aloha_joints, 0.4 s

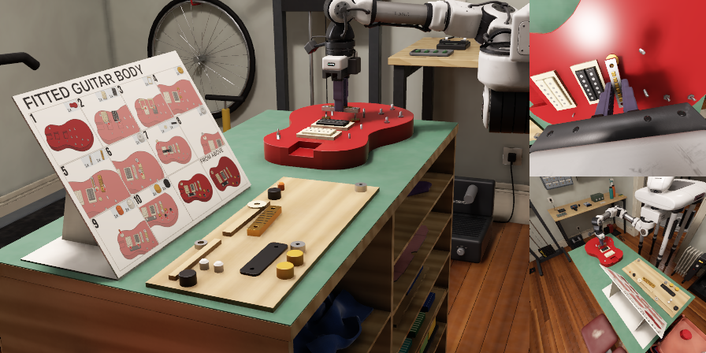R joints 80 105 -77 109 -72 97 32, 651 -177 962, 0 0 -100, 0 -100 0, 15. Torso joints 550. Base. Camera 70 1304 1335, 45 -83 -32, -89 -46 -5
[1.404, 1.828, -1.342, 1.906, -1.248, 1.696, 0.552, 0.14, 0.550, 0.000, 0.000, 0.000]

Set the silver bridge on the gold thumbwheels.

[1.404, 1.821, -1.351, 1.913, -1.257, 1.688, 0.555, 0.07, 0.551, 0.000, 0.000, 0.000]
